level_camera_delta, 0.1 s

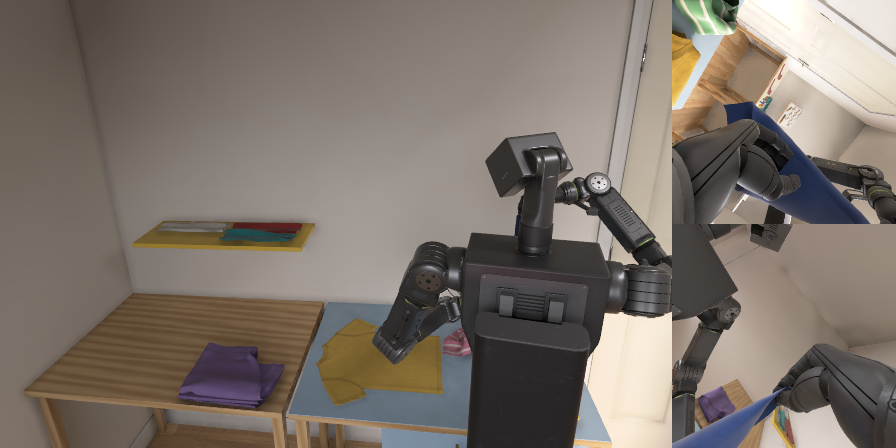R 502 484 1280, -69 71 11, -72 -67 -16, 0, tips 8 35 104, 15 39 104, 3 41 106, -11 38 102, -24 40 92. L 479 729 1315, 50 -83 -26, -85 -53 3, 18, tips 13 -24 104, 20 -54 105, 5 -55 105, -8 -34 56, -18 -33 50. Base. Camera 1906, -2 36 93, 100 5 0

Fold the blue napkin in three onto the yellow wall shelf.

R500500500500500500500t506517493i502492496m501494496r500500500l500500500 L500493498500500500501t500500500i500500500m500500500l500500500 B500500500
